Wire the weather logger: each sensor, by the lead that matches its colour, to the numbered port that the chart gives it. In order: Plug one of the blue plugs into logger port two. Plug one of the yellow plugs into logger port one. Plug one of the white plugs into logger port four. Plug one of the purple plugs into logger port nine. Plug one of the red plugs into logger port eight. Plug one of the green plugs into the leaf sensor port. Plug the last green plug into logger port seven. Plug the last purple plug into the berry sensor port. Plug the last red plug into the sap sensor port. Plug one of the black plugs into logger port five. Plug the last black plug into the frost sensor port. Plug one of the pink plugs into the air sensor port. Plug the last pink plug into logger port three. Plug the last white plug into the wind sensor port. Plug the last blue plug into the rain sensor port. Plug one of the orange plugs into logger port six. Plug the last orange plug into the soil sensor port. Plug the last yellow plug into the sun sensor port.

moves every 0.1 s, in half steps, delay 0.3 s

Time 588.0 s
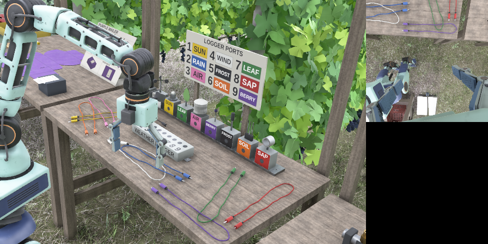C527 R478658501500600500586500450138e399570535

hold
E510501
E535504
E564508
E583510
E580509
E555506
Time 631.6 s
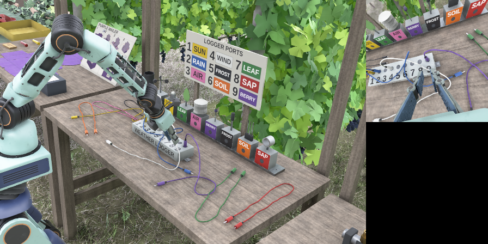C527 R500702612527586544571513431024e422585551

R477488453436490548500
R479490455433492540500
R482492460435494531500
R487494467445496521500
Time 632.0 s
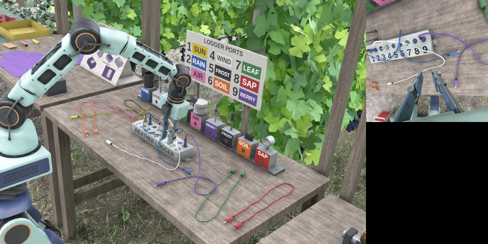C527 R495697603481597512570523433027e433594569

R490494475457498513500
R493496486472498507500
R495498493485498502500
R498500499494500500500
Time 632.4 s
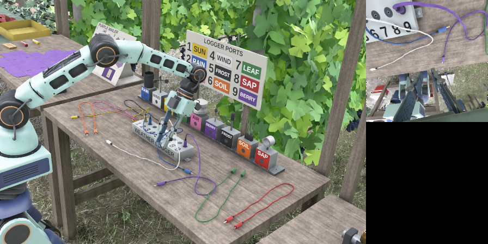C527 R491695594459586469569507428027e442609585

hold
hold
hold
hold
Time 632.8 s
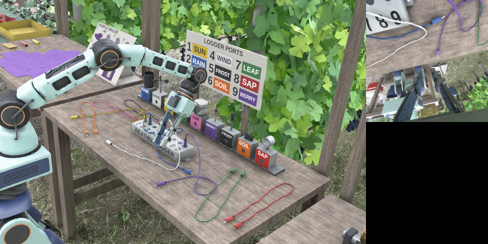C527 R490694592457580458570499428027e443613590

B500498500
B501495500
B502491500
B502488500
B503485500
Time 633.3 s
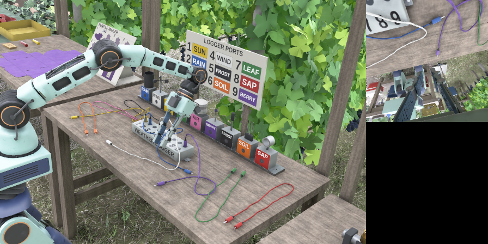C527 R490694592457580458570499428027e443614589

B504481500
B504478500
B504475500
B505473500
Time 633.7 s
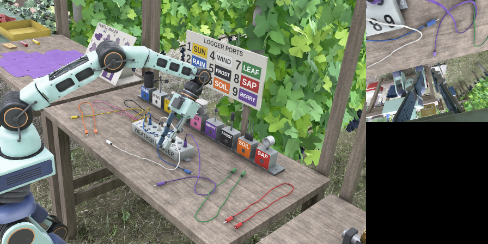C527 R494694589457580458570499428027e447614586

B506470500
B506468500
B507466500
B507465500
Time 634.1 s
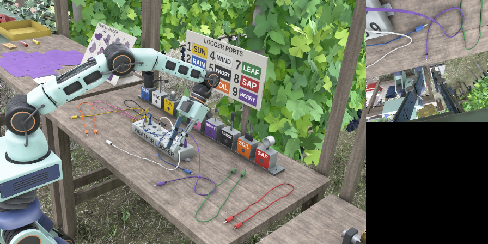C527 R503694582457580458570499428027e456614580

B507464500
B507463500
B507462500
B507461499
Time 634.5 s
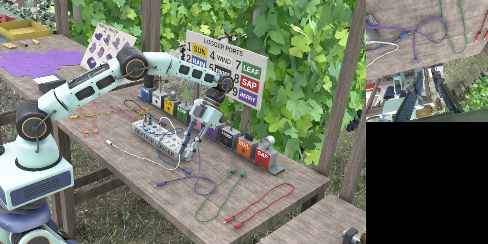C527 R515695573457580458570500428027e468614570

B508461499
B508462500
B507464500
B507464500
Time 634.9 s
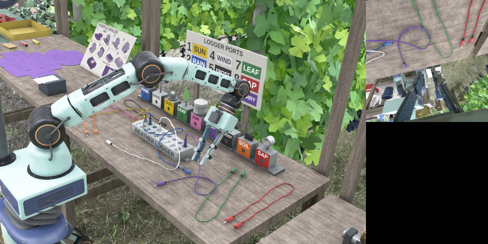C527 R529695562457580458570500428027e481614560

B507465500
B506468500
B505470500
B505472500
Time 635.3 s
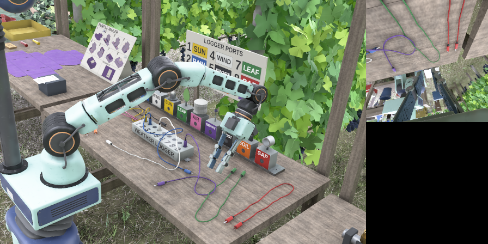C527 R542694552457580458569500428027e494614550

B505475500
B505477500
B504480500
B503483500
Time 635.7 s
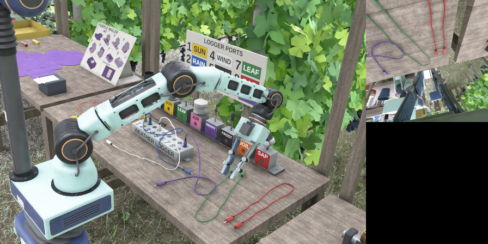C527 R553695543457580458569500428027e505614541

B502487500
B502491500
B501494500
hold
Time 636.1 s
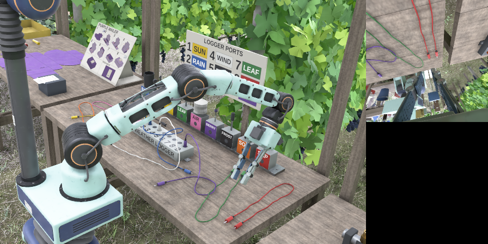C527 R560695538457580458569500428027e513614536

hold
hold
hold
hold
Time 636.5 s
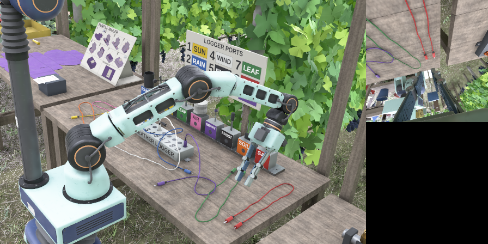C527 R563695536457580458569500428027e515614534

R500510500
R501524498
R501544498
R503560497
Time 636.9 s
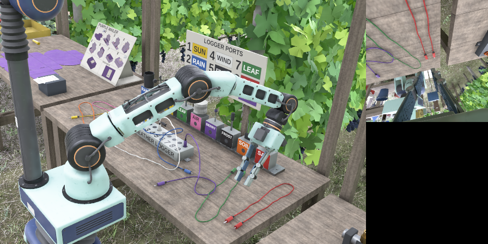C527 R562695536457580458569500428027e515614534

R503566497
R503564497
R504548498
R501532498
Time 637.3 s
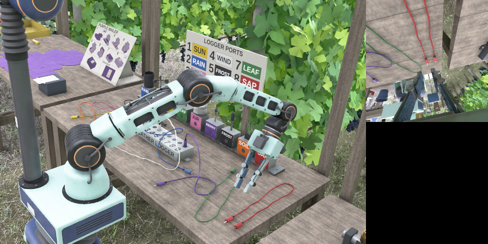C527 R563703536457580458569500428027e517618534

R501514498
hold
hold
hold
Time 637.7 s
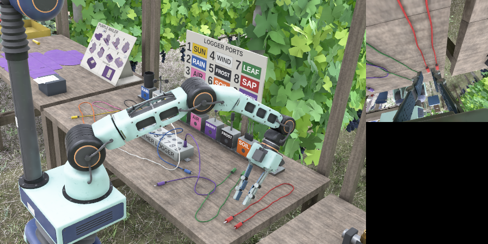C527 R563714535456579458569500428027e519623535

R494504495497500503500
R485508487495500506500
R473516476492500509500
R465522470489500512500
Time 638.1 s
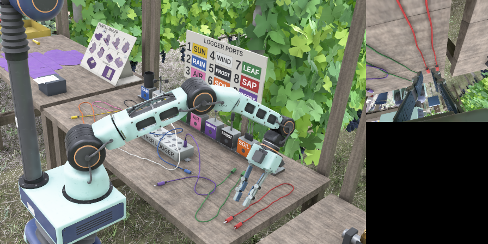C527 R563715535457579458569500428027e519624535

R470528471489500512500
R477530477492498509500
R486528488
R495524496499500502500
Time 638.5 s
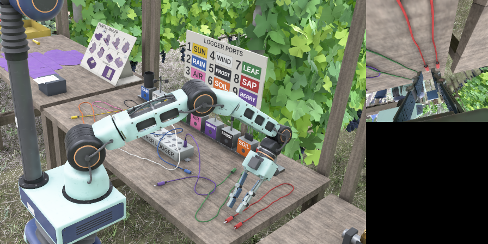C527 R557719529451573453569500428027e520625535

R500516500
R500510500500500500472
hold
hold
